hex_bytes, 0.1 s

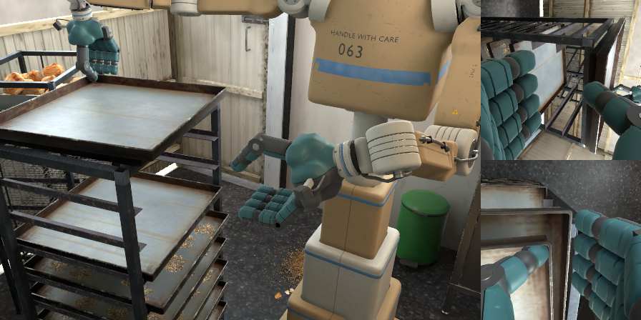R -475 371 1419, 5 98 21, 30 -21 93, 30, tips 0 -29 181, 43 26 183, 14 26 183, -14 26 183, -43 26 183. L 22 399 708, -81 45 38, -40 -89 19, 54, tips 0 41 180, 43 -39 184, 14 -39 184, -14 -39 184, -43 -39 184. Camera 1594, 0 44 90, 100 0 0

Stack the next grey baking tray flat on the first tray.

814817807800800800E8C8008008008008008008008008008008008008008008007DB7E67D681E7FA7F6A6E800800800800800800800800800800800800800800800
